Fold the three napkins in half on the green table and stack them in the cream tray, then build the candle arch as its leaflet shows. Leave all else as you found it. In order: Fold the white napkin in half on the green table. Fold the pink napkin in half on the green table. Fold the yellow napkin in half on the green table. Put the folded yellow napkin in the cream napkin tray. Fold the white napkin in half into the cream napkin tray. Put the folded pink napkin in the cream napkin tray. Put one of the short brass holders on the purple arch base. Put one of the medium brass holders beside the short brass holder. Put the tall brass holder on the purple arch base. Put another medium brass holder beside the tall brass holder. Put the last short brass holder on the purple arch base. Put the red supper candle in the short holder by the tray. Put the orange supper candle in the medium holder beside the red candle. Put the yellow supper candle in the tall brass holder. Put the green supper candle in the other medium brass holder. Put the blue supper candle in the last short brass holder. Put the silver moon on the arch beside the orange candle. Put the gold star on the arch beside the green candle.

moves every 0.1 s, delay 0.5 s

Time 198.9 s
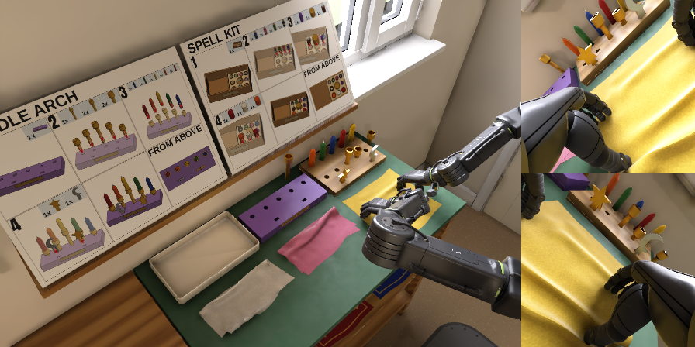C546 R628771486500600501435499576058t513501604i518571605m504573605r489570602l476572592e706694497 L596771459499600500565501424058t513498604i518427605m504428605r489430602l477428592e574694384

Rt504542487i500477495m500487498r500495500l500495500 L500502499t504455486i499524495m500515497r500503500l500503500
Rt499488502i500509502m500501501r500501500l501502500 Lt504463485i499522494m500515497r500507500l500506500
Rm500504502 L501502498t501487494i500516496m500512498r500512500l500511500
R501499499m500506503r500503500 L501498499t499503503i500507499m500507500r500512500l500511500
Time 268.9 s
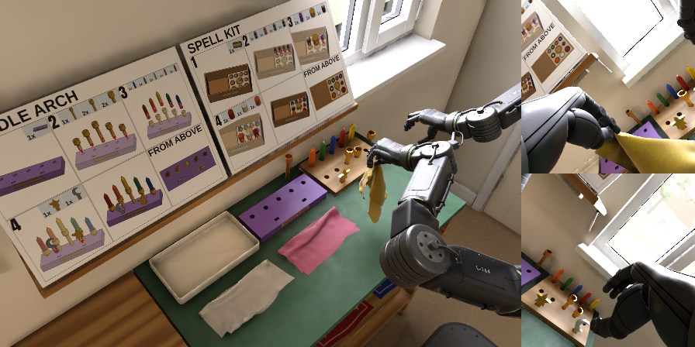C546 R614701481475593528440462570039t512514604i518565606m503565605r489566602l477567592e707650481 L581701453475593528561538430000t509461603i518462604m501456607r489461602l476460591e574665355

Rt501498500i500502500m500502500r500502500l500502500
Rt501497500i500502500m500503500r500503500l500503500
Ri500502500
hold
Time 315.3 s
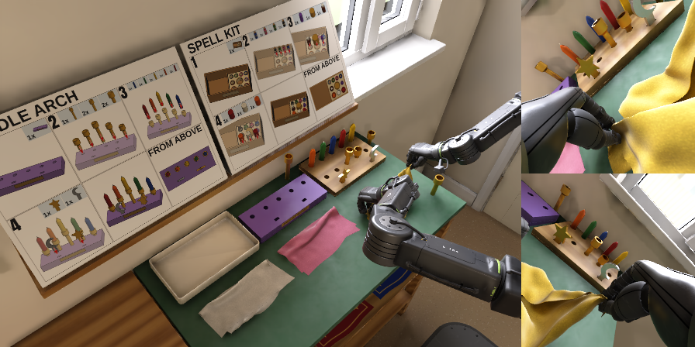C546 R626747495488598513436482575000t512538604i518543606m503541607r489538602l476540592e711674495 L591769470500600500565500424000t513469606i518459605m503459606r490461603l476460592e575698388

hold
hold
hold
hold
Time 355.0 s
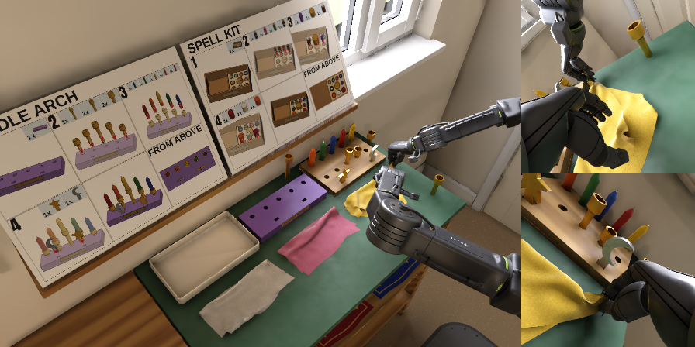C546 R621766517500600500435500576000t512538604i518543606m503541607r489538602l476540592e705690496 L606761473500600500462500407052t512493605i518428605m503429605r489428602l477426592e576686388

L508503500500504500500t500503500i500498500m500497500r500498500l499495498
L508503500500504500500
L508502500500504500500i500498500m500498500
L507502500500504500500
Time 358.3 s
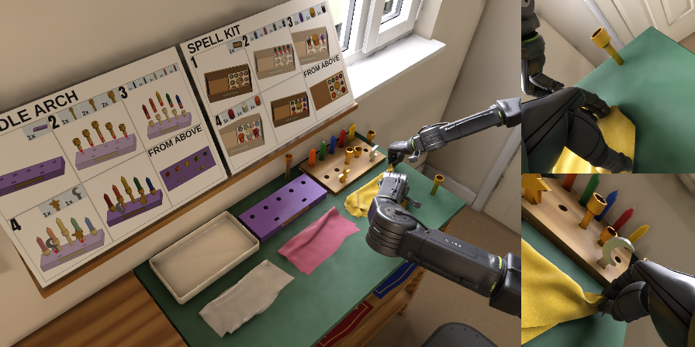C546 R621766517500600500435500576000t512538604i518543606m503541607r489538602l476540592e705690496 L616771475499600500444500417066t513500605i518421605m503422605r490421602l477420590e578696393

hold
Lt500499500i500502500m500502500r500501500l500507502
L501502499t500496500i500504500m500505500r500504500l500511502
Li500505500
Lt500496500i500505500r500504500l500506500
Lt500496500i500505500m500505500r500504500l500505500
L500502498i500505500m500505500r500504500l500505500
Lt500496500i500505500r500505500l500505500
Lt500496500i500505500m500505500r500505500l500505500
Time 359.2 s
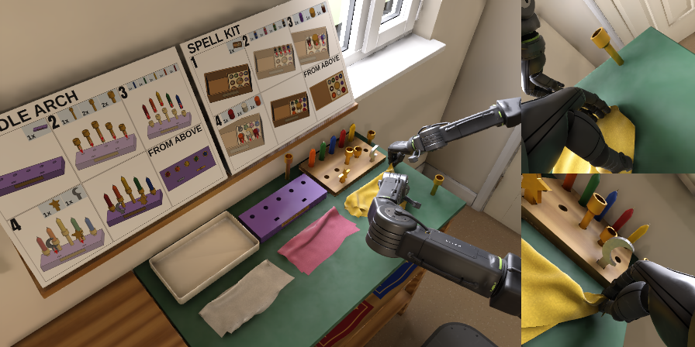C546 R621766517500600500435500576000t512538604i518543606m503541607r489538602l476540592e705690496 L616771475500600500444500417064t513499605i518423605m503421605r490423602l477427591e578696393

Li500505500m500505500r499505500l500505500
Lt500496500i500505500m500505500r499505500l500505500
Lt500495500m500505500r500505500l500505500
Lm500505500r500506500l500505500
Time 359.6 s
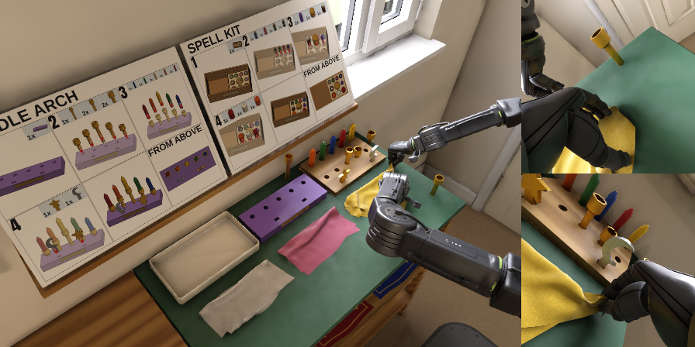C546 R621766517500600500435500576000t512538604i518543606m503541607r489538602l476540592e705690496 L616771475500600500444500417057t513495605i518428605m503423605r490429602l477435592e578696393

Lt500495500i500505500m500505500r500506500l500505500
Lt500495500m500505500r500506500l500505500
Lt500495500m500505500r500506500l500505500
Lt500495500i499500500m500505500r500506500l500505500
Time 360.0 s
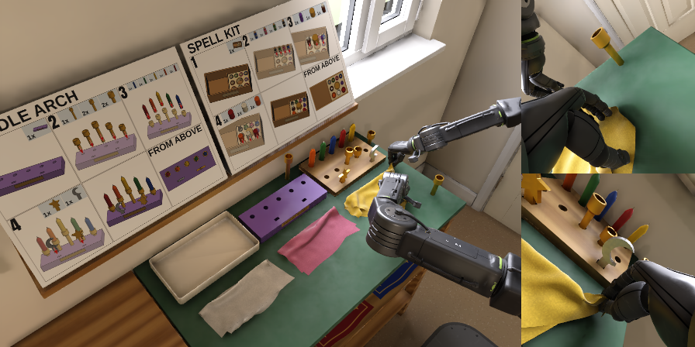C546 R621766517500600500435500576000t512538604i518543606m503541607r489538602l476540592e705690496 L616771475500600500444500417052t513493605i518429605m503427605r489436602l477443592e578696393

Lt500494500m500505500r500506500l500505500
Lm500505500r500506500l500505500
Lt500494500m500505500r500506500l500505500
Lt500493500m500505500r500506500l500505500
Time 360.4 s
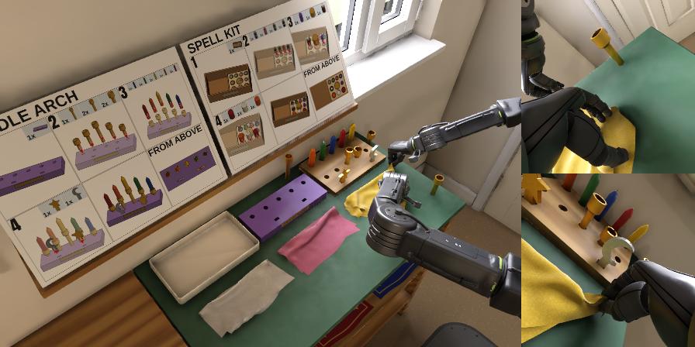C546 R621766517500600500435500576000t512538604i518543606m503541607r489538602l476540592e705690496 L616771475500600500444500417047t513490605i518430605m503431605r489443603l477449592e578696393

L500502499t500493500r500506499l500505500
Lt500492500m500501500r500506499
Lt500492500i501500500r500506500
L500501499t501490499i501503500m500502500r499496501l499495501
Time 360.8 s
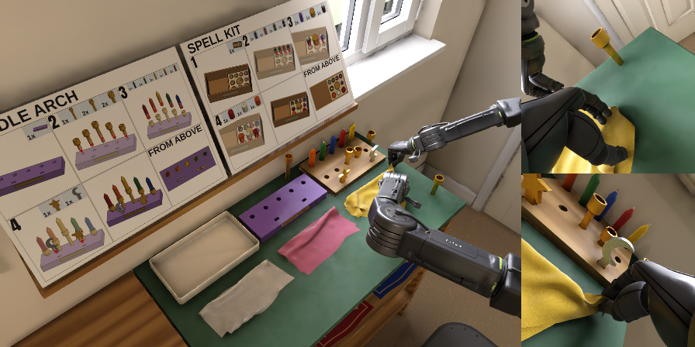C546 R621766517500600500435500576000t512538604i518543606m503541607r489538602l476540592e705690496 L616771474499600500444500417044t512488605i517429605m503434605r489451603l477455592e578696393

Lt502473492i500513499m501508498r500480500l499480501
Lt504459482i499522496m501513496r501482500l501479500
L501502499t505461479i499524494m501515496r501490499l502487499
Lt503478486i500519494m500511497r501500500l502498499
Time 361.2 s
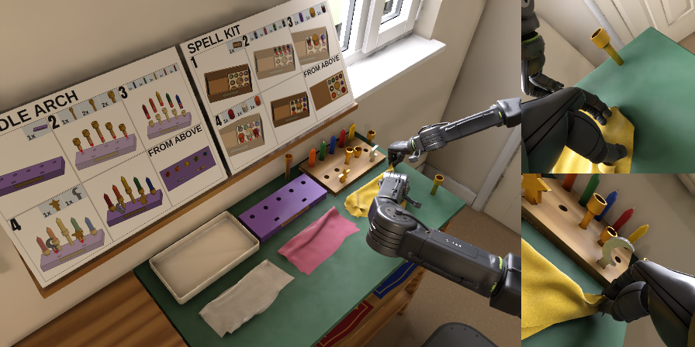C546 R621766517500600500435500576000t512538604i518543606m503541607r489538602l476540592e705690496 L616771474499600500444499417041t512486605i517429605m503434605r489458602l476460592e578696393

Lt502490496i500513496m500508499r500504500l500504499
L501499499t497521512i501499502m499496504r500504500
Lt497519512i500500502m499498504r500506500l500505500
L501500499t497515509i500501501m500500503r500505500l500505500
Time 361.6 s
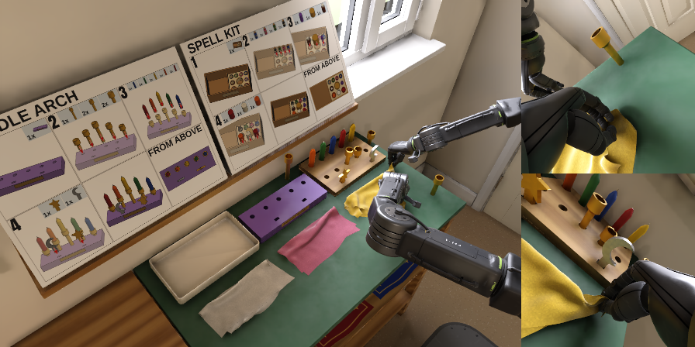C546 R621766517500600500435500576000t512538604i518543606m503541607r489538602l476540592e705690496 L616771475499600500444499417000t515454595i517445603m504445603r489442603l476441593e578696393

Lt499503503i500502501m500504501r500505500l500505500
Lt500497501i500503501m500505501r500506500l500505500
Lt500496500i500504500m500505500r500506500l500505500
L500500498t500501501i500502500m500499500r500499500l500499500
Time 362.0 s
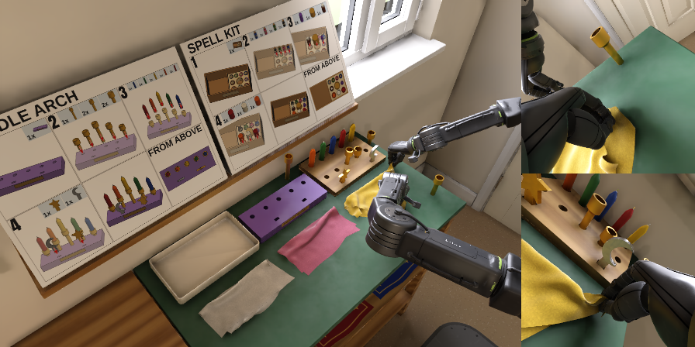C546 R620766517500600500435500576000t512538604i518543606m503541607r489538602l476540592e705690496 L616771475499600500444499417000t514456599i517446604m504450604r490445602l477444591e578696393

L499493497500496500500t500512500i500497500m500493499r500493500l500493500
L498485497500492499500t500506500i500502500m500499499r500499500l500499500
L498480498500489499500t500508499i500498500m500496499r500496500l501496500
L498481499500488500500t500502500i501500500m500501500r500499500l501500500
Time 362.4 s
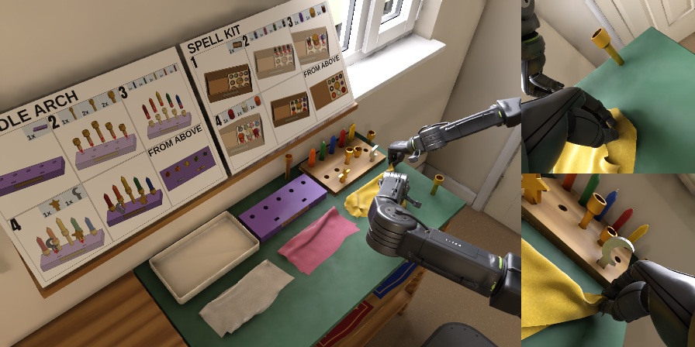C546 R621766517500600500435500576000t512538604i518543606m503541607r489538602l476540592e705690496 L616770475499600500444500417001t512464605i517449606m503452606r490452603l476450592e578696393

L497487499500487500500t500507500i500493500m500494500r500493500l500493500
L496492500500487500500t500502500i500498500m500499500r500498500l500498500
L495495500500486500500t500507500i500494500m500494500r500494500l500494500e504484503
L496496500500486500500t500502500i500499500m500499500r500499500l500499500e505485504
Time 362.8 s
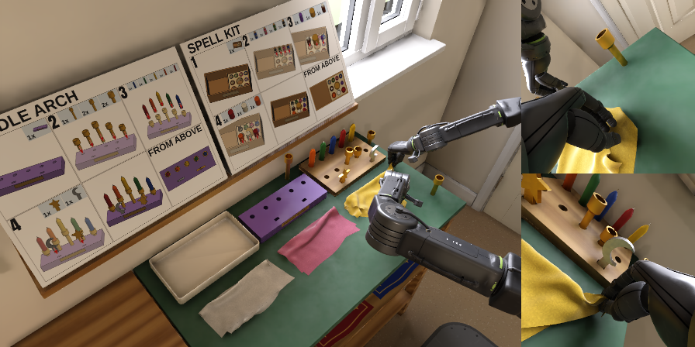C546 R620766517500600500435500576000t512538604i518543606m503541607r489538602l476540592e705690496 L615768474500600500448500415008t512470605i517450606m503449605r490450603l476448592e578694392

L495495500500485500500t500506500i500494500m500494500r500494500l500494500
L495496499500485500500t500501500i500499500m500499500r500499500l500499500
L495496499500484500500t500506500i500494500m500494500r500494500l500494500
L494496500500483500500t501501500i500499500m500499500r500499500l500499500
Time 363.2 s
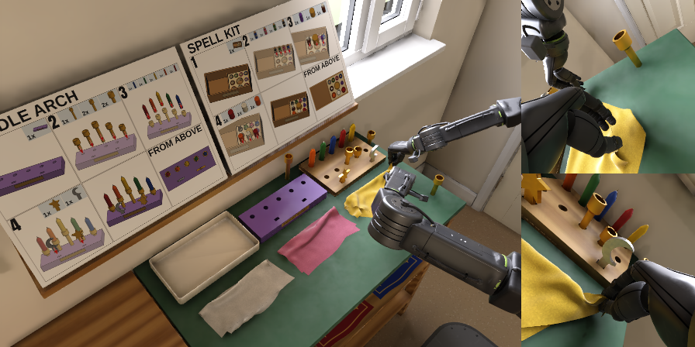C546 R621766517500600500435500576000t512538604i518543606m503541607r489538602l476540592e705690496 L614764474500600500463500407018t512476605i518445606m503445605r490445603l477443592e578686392

L494496500500483501500t501506500i500494500m500494500r500494499l500494500
L494496500500482501500t500501500i500499500m500499500r500499499l500499500
L494496500501482500500t500506500i500494500m500494500r500494500l500494500
L494496500501482500500t500502500i500499500m500499500r500499500l500499500
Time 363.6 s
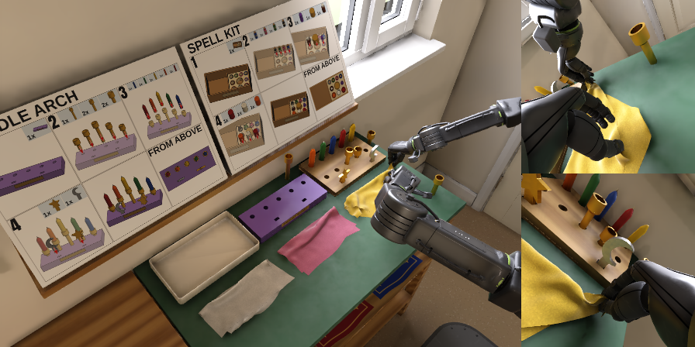C546 R621766517500600500435500576000t512538604i518543606m503541607r489538602l476540592e705690496 L612763475500600500480500402027t512480605i518441606m503441605r489440603l477438592e579683392

L494496500500483500500t500507500i500494500m500494500r500494500l500494500
L494496500500483500500t500502500i500499500m500499500r500499500l500499500
L494496500500483500500t500506500i500494500m500494500r500494500l500495500e503499505
L495497500500483500500t500502500i500499500m500499500r500499500l500499500
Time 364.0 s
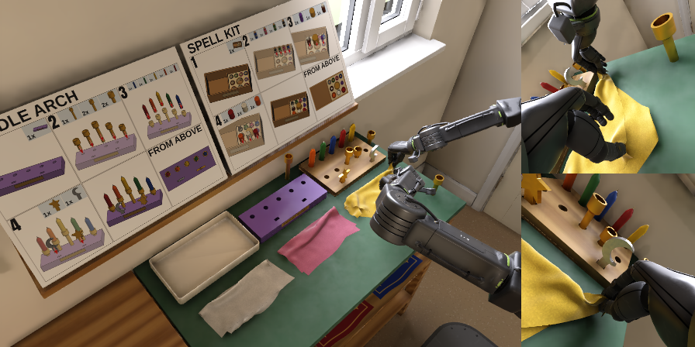C546 R621766517500600500435500576000t512538604i518543606m503541607r489538602l476540592e705690496 L610761475500600500500500400036t513484605i518436606m503436605r489436602l477434592e579684392

L495499500500483501500t500507500i500494500m500494500r500494500l501495499
L495501500500484501500t500503500i500498500m500498500r500497500l501498499
L496502500500484501500t500507500i500493500m500493500r500492500l500493498
L496502500500485500500t500504500i500496500m500496500r500496500l500497499
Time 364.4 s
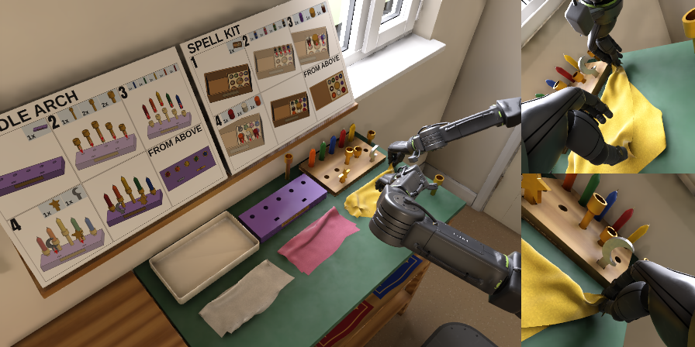C546 R621766517500600500435500576000t512538604i518543606m503541607r489538602l476540592e705690496 L608760475500600500518500402044t513489605i518433606m503432605r489432602l476430592e578685392

L496502500500486500500t500508500i500491500m500491500r500492500l500493497
L496502500500486500500t500504500i500495500m500495500r500496500l500497499
L497502500500487500500t500507500i500493500m501493500r500493500l500494497
L497502500500487500500
